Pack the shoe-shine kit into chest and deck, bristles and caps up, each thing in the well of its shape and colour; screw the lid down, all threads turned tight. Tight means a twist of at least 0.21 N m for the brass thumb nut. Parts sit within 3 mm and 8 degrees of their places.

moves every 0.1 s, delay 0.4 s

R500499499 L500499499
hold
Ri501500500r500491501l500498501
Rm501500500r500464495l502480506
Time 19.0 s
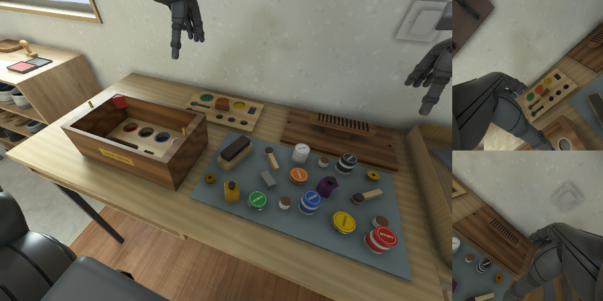C547 R587546324500600500539500592081t513490603i518589604m503590605r489590602l476588586e610507233 L484537355500600500462500408081t513510603i518411604m503410605r489410602l476412586e411510296 E522547

Ri502500500m502500500r502446473l505455497
Rr502455456l506448474
Rl504465460
hold
Rl500499486
R500500498i500499500r500501495l500501495
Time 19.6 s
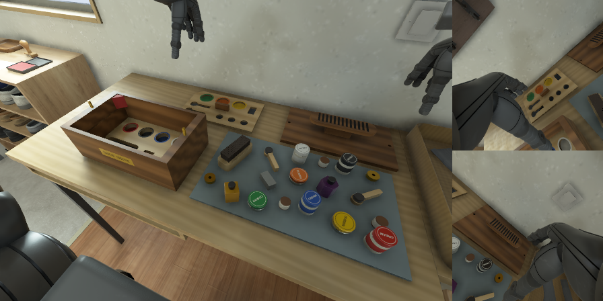C547 R587546324500600500539500592081t513490603i519589604m504590605r489555597l478567591e610507233 L484537355500600500462500408081t513510603i518411604m503410605r489410602l476412586e411510296 E522547

R503503492500499500500t500506501i500491501m500494500 L493503501500501500500
R508509483500497500500t500511501i500486501m500488500 L481509505500503500500
R514517470500495500500t500511501i500486501m500488500 L466518511500505500500e477532502
R520524458500493500500t500513500i500488500m500488500 L452525517500507500500
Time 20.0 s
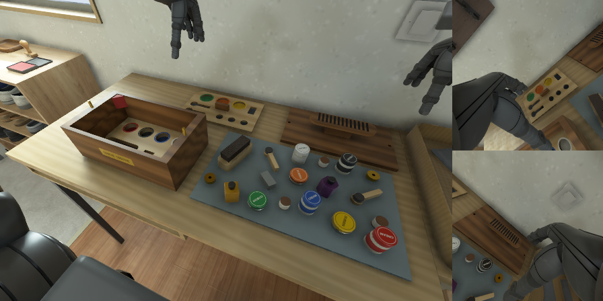C547 R587546324500600500539500592081t513489603i520589604m505590605r491533559l482532552e610507233 L484537355500600500462500408081t513510603i518411604m503410605r489410602l476412586e411510296 E522547

R524528450500491500500t500512500i500496500m500489500 L443530520500509500500
R526531446500490500500t500506500i500496500m500495500 L438532522501510500500
R526532445500490500500t500505500i500497500m500495500e526542444 L436533523501510500500
R526531446500491500500t500505500m500498500 L435533523501510501500
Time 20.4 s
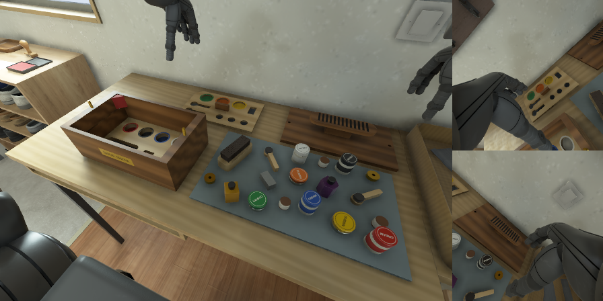C547 R589549320500600500537500593067t513499604i520576605m505580605r491534555l482533550e613509229 L480539357500600500459500409081t513510603i518411604m503410605r489410602l476412586e408513296 E522547

R522527453499492500500t501516498i500492499m500493499r500500498l501500498 L436533523500509501500
R518523462499493500500t500504500i500498500m500498500r500499500l501500500 L438532522500509501500
R512516474t500497500i500501500m501500500 L445528520500508501500
R507509485m500502500r500500501l500500501 L455523516500506501500
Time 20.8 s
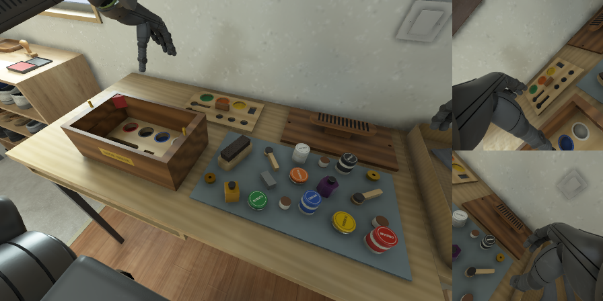C547 R598559303500600501526499596048t513509605i520569606m505570605r491534555l482533550e624523209 L460550365501600500449500414081t513510603i518411604m503410605r489410602l476412586e396531294 E522547

L469516510501504501500
R501501496 L482509505
L492503501501501500500
hold
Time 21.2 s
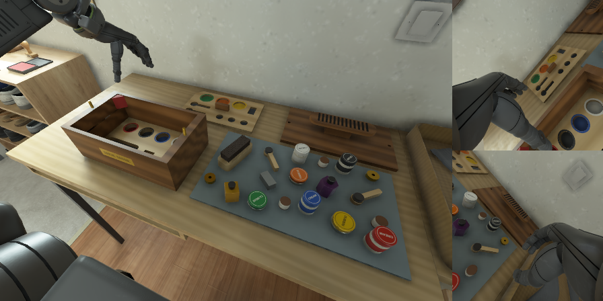C547 R603566292500600501520499598040t513514604i520566605m506567605r491533555l482533550e627534199 L441559372500600500441500419081t513510603i518411604m503410605r489410602l476412586e392539292 E522547

L500499499
hold
hold
hold
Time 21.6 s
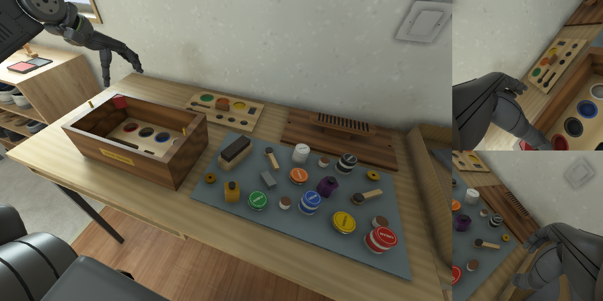C547 R603566291500600500519500598044t513511604i520568605m505568605r491534555l482533550e627534198 L435563374500600500439500421081t513510603i518411604m503410605r489410602l476412586e392541292 E522547

hold
R501499498 L500498498
hold
hold
R500499498 L500499498
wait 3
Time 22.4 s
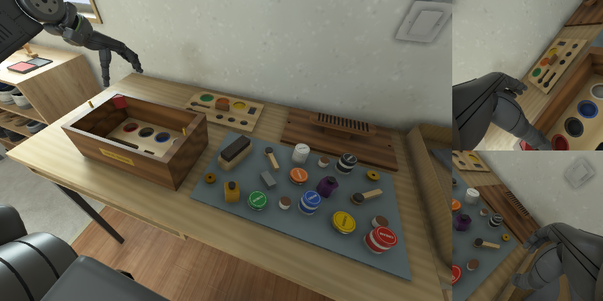C547 R604566291500600500519500598044t513511604i520568605m505568605r491534555l482533550e627534198 L435562374500600501439501421081t513510603i518411604m503410605r489410602l476412586e392541292 E522547

R500498499 L500497499
R500493499e500493500 L500493499e501493501
R500486499e500485500 L500486499e501485501
R500478499e500477500 L500478498e501477501
R500471499e500472501 L500470498e501472501
R500465498e500469501 L500464498e502469502
R500465499e500469501 L500465499e502468502
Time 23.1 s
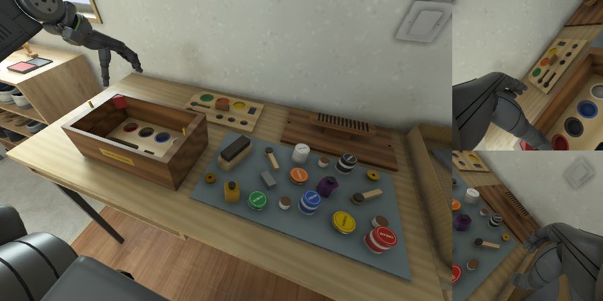C547 R604566291500600500519500598044t513511604i520568605m505568605r491534555l482533550e627533198 L435562374500600500439500421081t513510603i518411604m503410605r489410602l476412586e392540292 E522547

R500469499e500470501 L500469499e501470502
R500470499e500470501 L501469499e501469501
R500470499e500470500 L501469499e501469501
R500471498e500471500 L500470498e501470501
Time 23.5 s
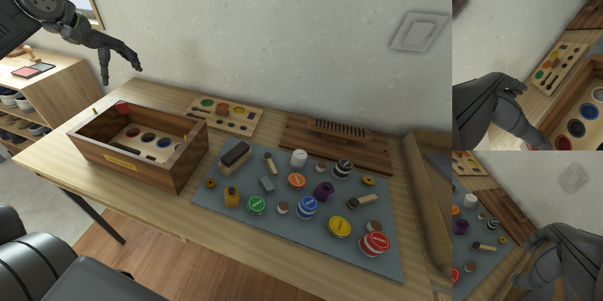C547 R604565290500600500519500598044t513511604i520568605m505568605r491534555l482533550e627533198 L435561374500600501439501421081t513510603i518411604m503410605r489410602l476412586e392539292 E522547

R500471498e500471500 L500471498e501471501
R500471498e500472500 L500471498e501471501
R500473499e500473501 L500472499e501472501
R500474499e500474501 L500473499e501473501
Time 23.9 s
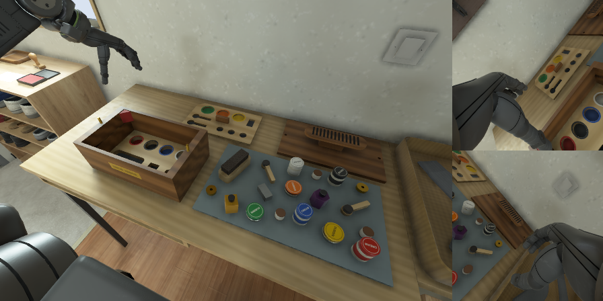C547 R604564291500600500519500598044t513511604i520568605m505568605r491534555l482533550e627534198 L435560374500600500439500421081t513510603i518411604m503410605r489410602l476412586e392540292 E522547

R500476499e500475501 L500475499e501475501
R500476499e500475500 L500476499e500476501
R500475499e500474500 L500475498e500475501
R500474499e500474501 L500474498e500474501
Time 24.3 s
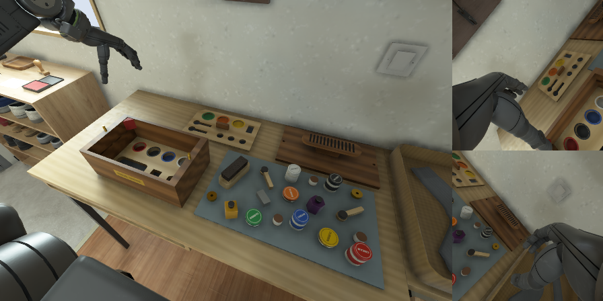C547 R604564290500600500519500598044t513511604i520568605m505568605r491534555l482533550e627533198 L435560374500600500439500421081t513510603i518411604m503410605r489410602l476412586e392540292 E522547

R500477498e501475500 L500477498e500474500
R500483498e501479500 L500483499e500478500
L500490499
hold
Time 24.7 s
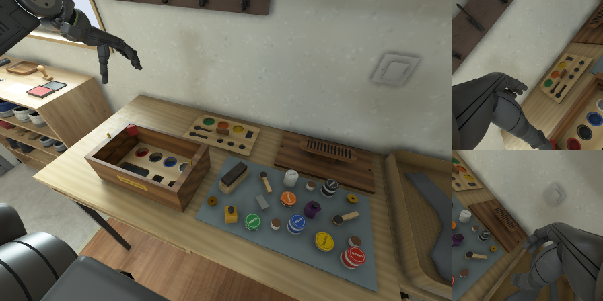C547 R604564291500600500519500598044t513511604i520568605m505568605r491534555l482533550e627532198 L435560374500600500439500421081t513510603i518411604m503410605r489410602l476412586e392539292 E522547

hold
hold
hold
B499504503
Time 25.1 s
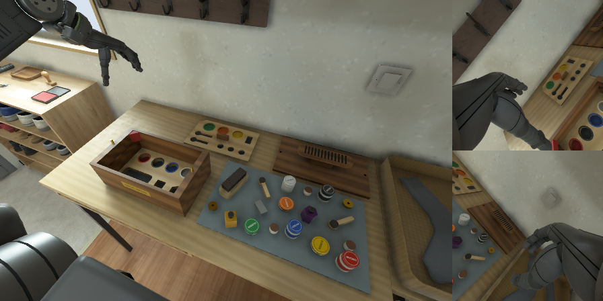C547 R604566290500600500519500598044t513511604i520568605m505568605r491534555l482533550e627534198 L435562374500600500439500421081t513510603i518411604m503410605r489410602l476412586e392541292 E522547

B495513509
B491525517
B487536524
R491496500 B484546530
B481553535
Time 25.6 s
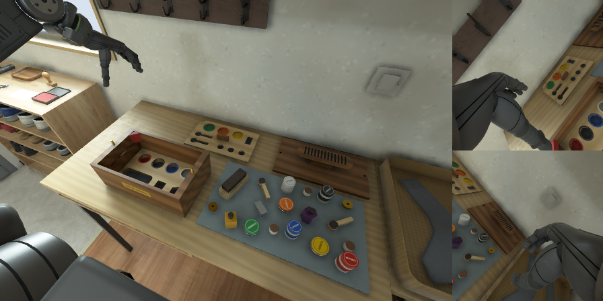C547 R603566290500600500519500598044t513511604i520568605m505568605r491534555l482533550e626534198 L435562374500600500439500421081t513510603i518411604m503410605r489410602l476412586e391541292 E522547

B479558539
B477561542
B477562542
B477560541
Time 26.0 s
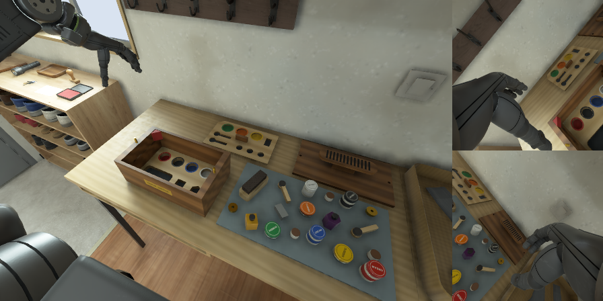C547 R603566290500600500519500598044t513511604i520568605m505568605r491534555l482533550e623534200 L434562374500600501439500421081t513510603i518411604m503410605r489410602l476412586e386541290 E522547

B479556538
B481550534
B485542529
B489533522
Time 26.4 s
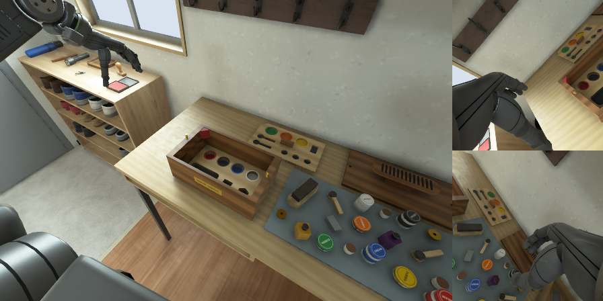C547 R603566290500600500519500598044t513511604i520568605m505568605r491534555l482533550e627534197 L435562374500600500439500421081t513510603i518411604m503410605r489410602l476412586e391541291 E522547

B493522515
hold
hold
hold
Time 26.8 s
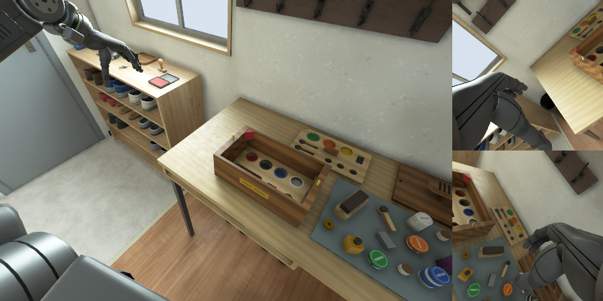C547 R604566290501600500519500598044t513511604i520568605m505568605r491534555l482533550e629534197 L436563374501600500439501421081t513510603i518411604m503410605r489410602l476412586e393541291 E522547

hold
hold
hold
E493501
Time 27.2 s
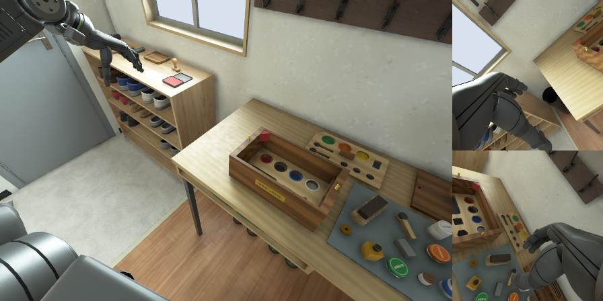C547 R604566290500600500519500598044t513511604i520568605m505568605r491534555l482533550e627535197 L436562374500600500439500421081t513510603i518411604m503410605r489410602l476412586e393541292 E522547

E472503
E445506
E426508
E429508
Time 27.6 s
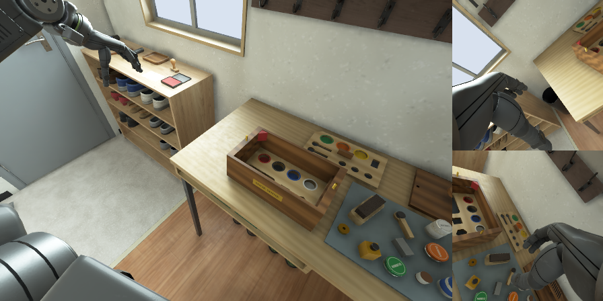C547 R603566290500600500519500598044t513511604i520568605m505568605r491534555l482533550e627534198 L435562374500600500439501421081t513510603i518411604m503410605r489410602l476412586e392541291 E522547

E451505
hold
hold
R501500499 L501499499
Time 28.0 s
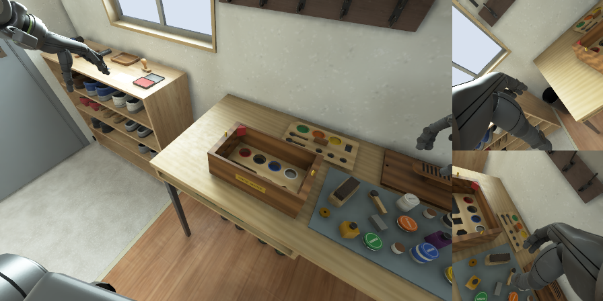C548 R591566307500600500503500600044t513511604i520568605m505568605r491534555l482533550e630534219 L411562361500600500453500412081t513510603i518411604m503410605r489410602l476412586e382541272 E513548

hold
hold
hold
R500514498
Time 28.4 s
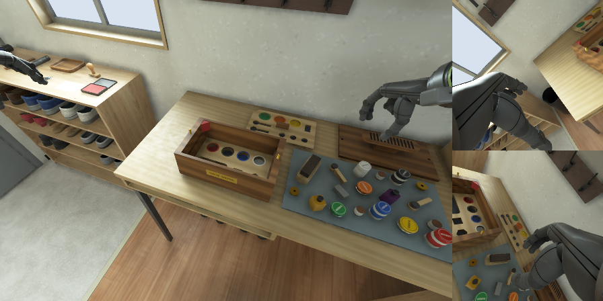C549 R576565321500600500486500599044t513511604i520568605m505568605r491534555l482533550e629533241 L390561344500600501469501405081t513510603i518411604m503410605r489410602l476412586e376540252 E503549

R500530498
R500550499e504524502
R500563499
R500572499500501500500
R500576498
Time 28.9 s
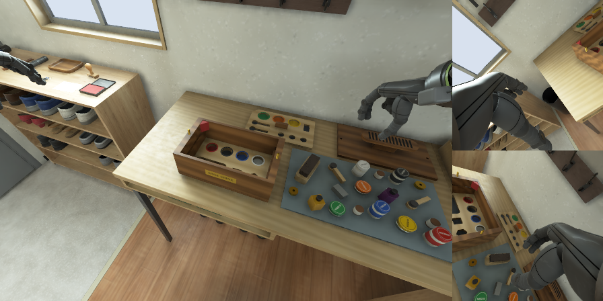C549 R576567321500600500485500599044t513511604i520568605m505568605r491534555l482533550e629535241 L390561344500600501469500405081t513510603i518411604m503410605r489410602l476412586e376540252 E503549

R500578498e501524508
R500578498
R499579498
R500578498500501501500
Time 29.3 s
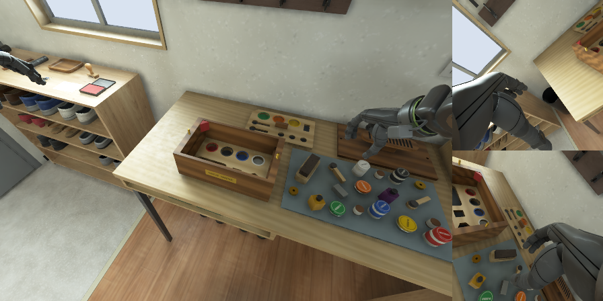C549 R576586321501600500486500599045t513511604i520568605m505568605r491534555l482533550e630542242 L390561344500600500469500405081t513510603i518411604m503410605r489410602l476412586e376540251 E503549

R499577498
R499573498
R499563498
R500549498
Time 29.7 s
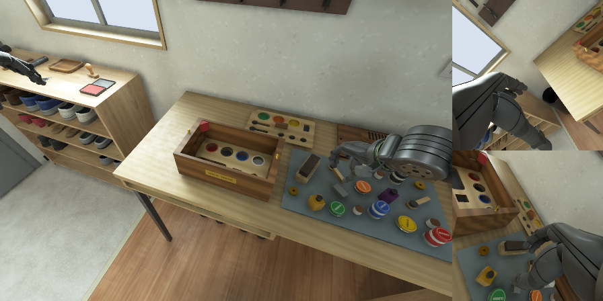C549 R576607321501600500487500599045t513511604i520568605m505568605r491534555l482533550e630548245 L390562344500600501469501405081t513510603i518411604m503410605r489410602l476412586e376540251 E503549

R500531498
hold
hold
hold
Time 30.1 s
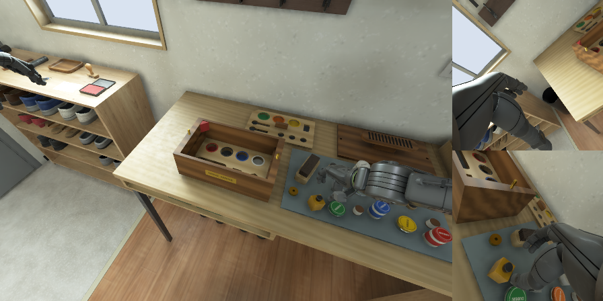C549 R576632321500600499487501599045t513511604i520568605m505568605r491534555l482533550e628554253 L390562344500600500469500405081t513510603i518411604m503410605r489410602l476412586e376540251 E503549

hold
hold
R501506499
R500512499501501500500t500504500i500497500m500498500
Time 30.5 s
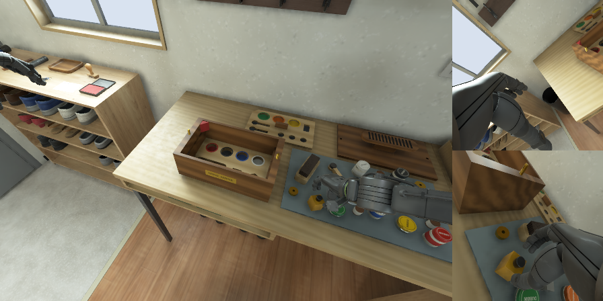C549 R576638321500600500487500599045t513511604i520568605m505568605r491534555l482533550e628556254 L390562344500600501469501405081t513510603i518411604m503410605r489410602l476412586e376540251 E503549

R500519499i500499500m500499500
R500521499t500509499i500496499m500496499r500500499l500500499
R500516499t500501500i500499500m500500501r501500500l501500500
Rt500506500i500496500m500497500r500500499
Rt500498501i500500501m500499501r500500501l500500501
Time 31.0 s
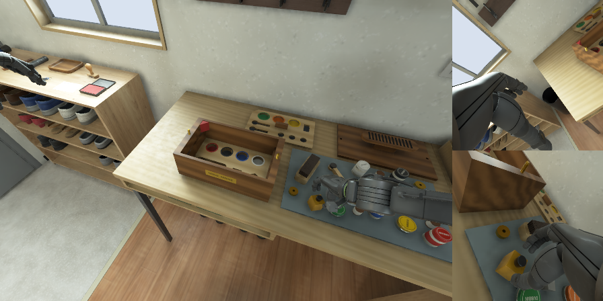C549 R576640321500600500488500599042t513512604i520567605m505567605r491534555l482533550e627557255 L390562344500600501469500405081t513510603i518411604m503410605r489410602l476412586e376540251 E503549

R501501499t500501500i500498500m500497500
Rt500503500i500495500m500495500
Rm500495500
Rt500501500i500495500m500495500
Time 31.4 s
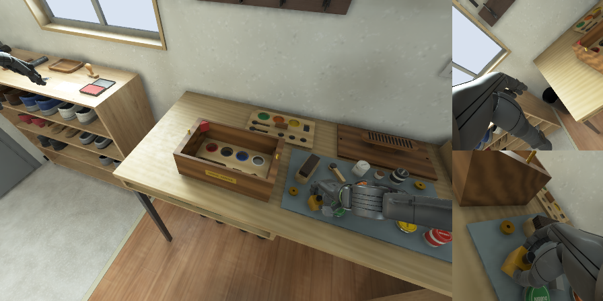C549 R576645321500600500488500599035t513517604i520564605m505565605r492534555l483533550e626559256 L390562344500600500469500405081t513510603i518411604m503410605r489410602l476412586e376540251 E503549

Rt500507499i500498499m500498499r500500499l500500499
Rt501514497i499495499m500496498r500500497l501500498
Rt502520494i499493498m500494497
Rt502518495l501500498
Rt501518495i499490498m500491497r500500498l501500498
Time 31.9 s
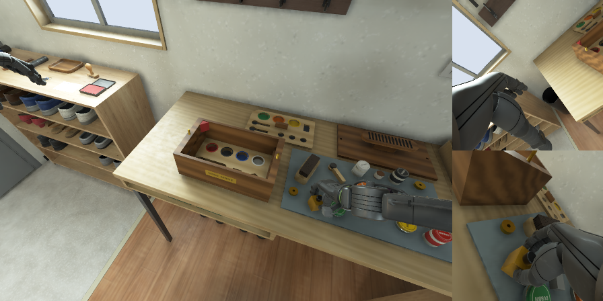C549 R576645321500600500488500599031t513517605i520560606m505561606r492534556l482533550e626560256 L390562344500600501469500405081t513510603i518411604m503410605r489410602l476412586e376540251 E503549

Rt501517496r500500498
Rr500500498l500500498
Rr500500498l500500498
hold
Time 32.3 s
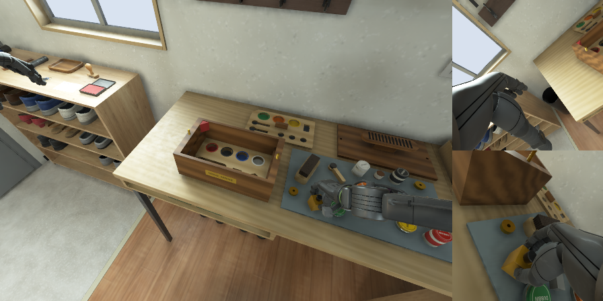C549 R576645321500600500488500599029t513520604i520561605m505562605r492534553l483533548e626560256 L390562344500600500469500405081t513510603i518411604m503410605r489410602l476412586e376540251 E503549

R500497499m499491498r500500498l500500498
R497488501500498500500
R492476503500496500500
R481463508500491500500r500501498l500501499
R469455513500485500500
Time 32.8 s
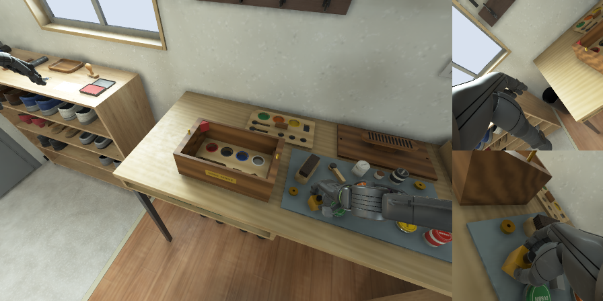C549 R576645321500600500488500599029t513519604i520561605m506561605r492533550l482533545e626560256 L390562344500600500469500405081t513510603i518411604m503410605r489410602l476412586e376540251 E503549

R459450518500480500500e491474525
R454448521500477500500e485470531 Le501498501
R452448522500476500500
R451450522500476500500r499501499l500501499
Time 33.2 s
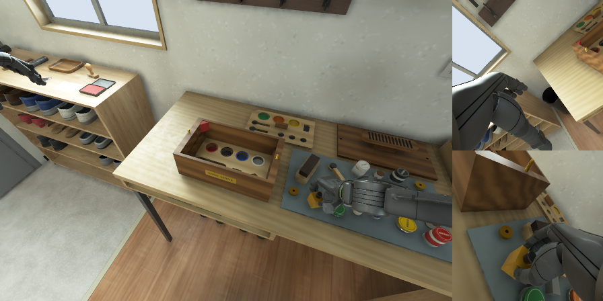C549 R573638323500600500483500599029t513519604i519561605m505561605r492534548l482534544e626556257 L390562344500600501469500405081t513510603i518411604m503410605r489410602l476412586e376540251 E503549

R450458522500475500500
R448468523500475500500
R447481524500474501500e462478543
R447493524500474501500
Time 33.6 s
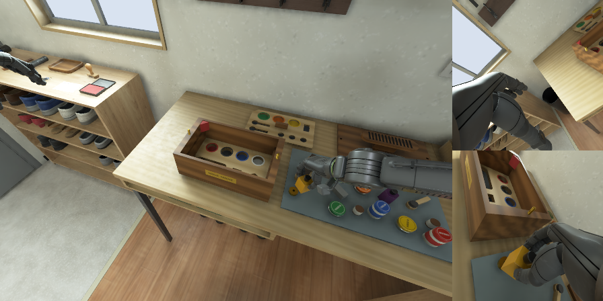C549 R559622329500600500460500592029t513519604i519561605m505561605r492534548l482534543e622546266 L390561344500600500469500405081t513510603i518411604m503410605r489410602l476412586e376539251 E503549

R447509524500474501500
R449523523501475501500
R450536523501476501500
R452544522501477501500
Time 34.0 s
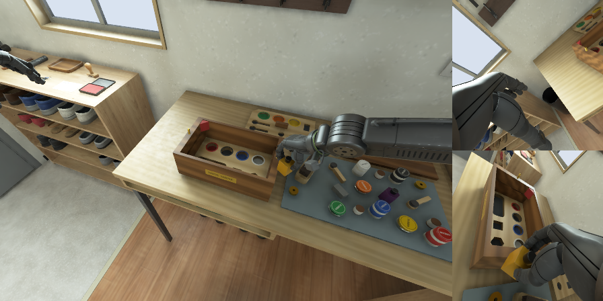C549 R543613337500600499437501578029t513519604i519561605m505561605r491535547l482535543e611539279 L390561344500600501469501405081t513510603i518411604m503410605r489410602l476412586e376539251 E503549

R454549520501478501500
R458550518501480501500
R467545513501484501500
R478538508501489501500
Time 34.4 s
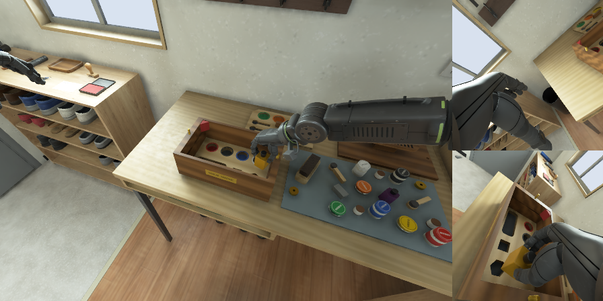C549 R529618343500600499421501561029t513519604i519561605m505561605r491535547l482535543e601542289 L390561344500600501469500405081t513510603i518411604m503410605r489410602l476412586e377539251 E503549

R489525503
R496514500e490512502
R500506499500499500500
hold
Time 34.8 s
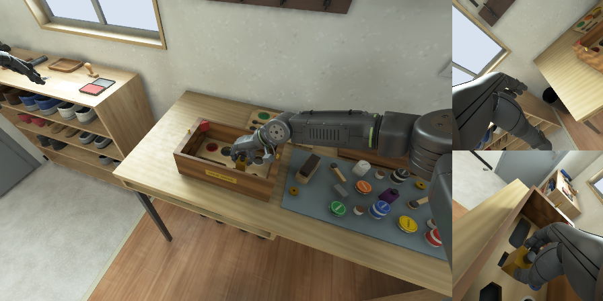C549 R515632350500600499409500542029t513519604i519561605m505561605r491535547l482535543e588558297 L390561344500600501469500405081t513510603i518411604m503410605r489410602l476412586e377539251 E503549

hold
hold
R501500499501500500500
R501502499501499500500
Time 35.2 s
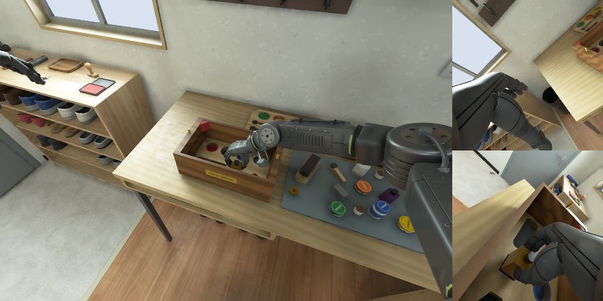C549 R512639351500600500407500537029t513519604i519561605m505561605r491535547l482535543e583564298 L390561344500600501469501405081t513510603i518411604m503410605r489410602l476412586e376539251 E503549

R501504499501498500500
R501505499
R501506499
R501506499
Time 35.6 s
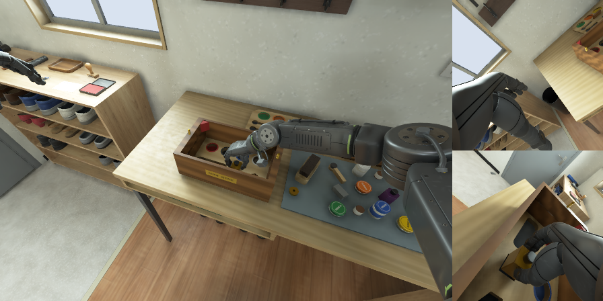C549 R512639351500600500407500536029t513519604i519561605m505561605r491535547l482535543e583564298 L390561344500600500469500405081t513510603i518411604m503410605r489410602l476412586e377539251 E503549

R501507499
R501507499
R501507499
R501507499
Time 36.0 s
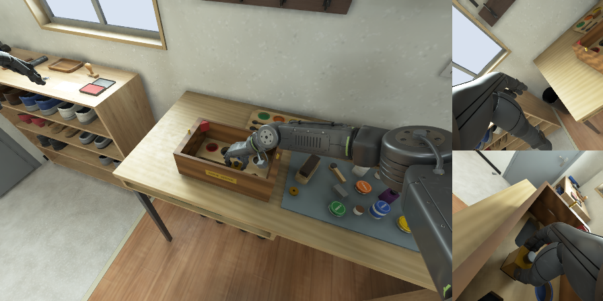C549 R512641351500600500406500535029t513519604i519561605m505561605r491535547l482535543e583566298 L390561344500600501469501405081t513510603i518411604m503410605r489410602l476412586e377539251 E503549

R501506499
R500504499500500500500
hold
hold
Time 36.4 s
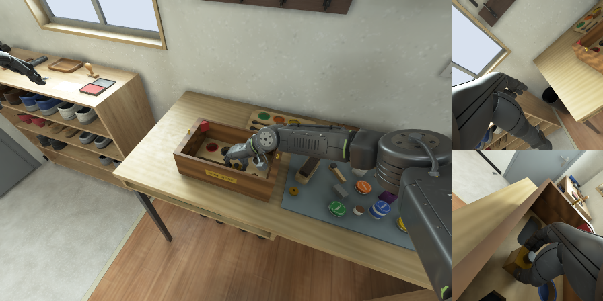C549 R512644351500600500406500535029t513519604i519561605m505561605r491535547l482535543e582568298 L390561344500600501469501405081t513510603i518411604m503410605r489410602l476412586e377539251 E503549

hold
R501499499
hold
hold
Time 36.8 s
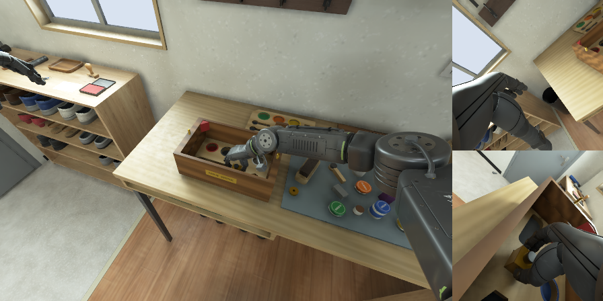C549 R512645352500600500406500535029t513519604i519560605m505560605r491535547l482535543e582569298 L390561344500600501469501405081t513510603i518411604m503410605r489410602l476412586e376540251 E503549

hold
Rt500519495i500491498r500501500
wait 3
Rt500518495i499492498m500493497
Rt500509498i499496499m500496499
Rt500499500i500501500m500500501
Rm500501500
Rt500498500i500502500m500502500
Rt500498500i500502500m500502499
Rt500497500i500503500m500503500
Rt500494500i500505500m500505500r500500501l500499501
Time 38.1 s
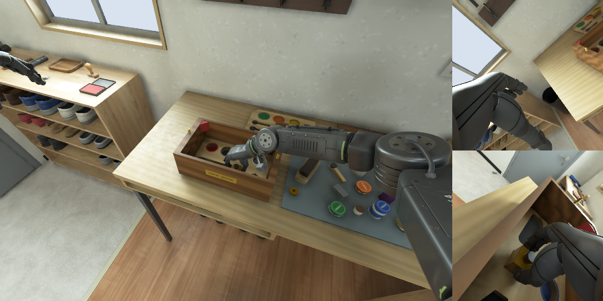C549 R512644352500600500406500535033t513517605i520562605m505562605r491536547l482535543e582569298 L390561344500600501469501405081t513510603i518411604m503410605r489410602l476412586e377539251 E503549

Rt500495500r500498505l500498505
Rt500497500r500499504l500499503
Rr500498504l500499502
Rr500498503l501499502
Rr500499503l501499503
hold
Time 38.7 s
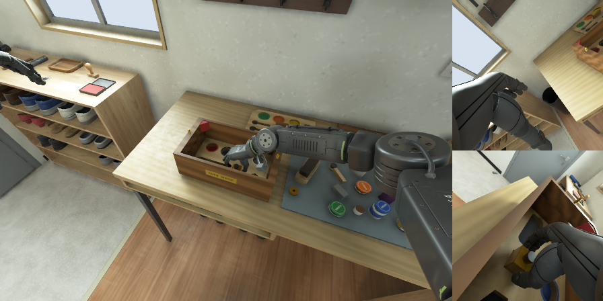C549 R512644352500600500406500535042t513512605i520567605m505567605r491535548l482534544e582569298 L390561344500600500469500405081t513510603i518411604m503410605r489410602l476412586e377539251 E503549

hold
R501487499r500500501l500500501 L502511499
R502474499t500497500i500503500m500503500r500500501l500500501 L501524499
R511460499500501500500t500494500i500507500m500507500 L501541499
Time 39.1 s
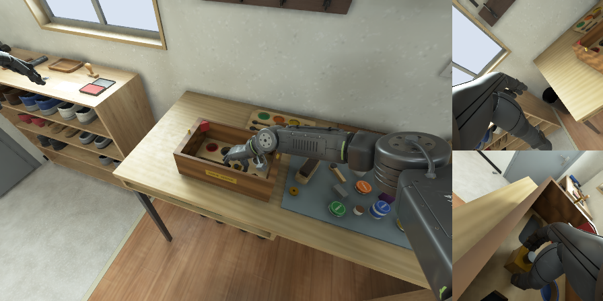C549 R512644352500600500406500535044t513511605i520568605m505568605r492533553l482532548e582569298 L390561344500600501469501405081t513510603i518411604m503410605r489410602l476412586e377539251 E503549

R522452500500503500500t500494500i500506500 L500553499
R534447500500505500500m500504500e531466491 L500562499
R543446501500507500500e536466486 L501565499e497517497
R549448501499507500500e537468482 L501564499e498514499
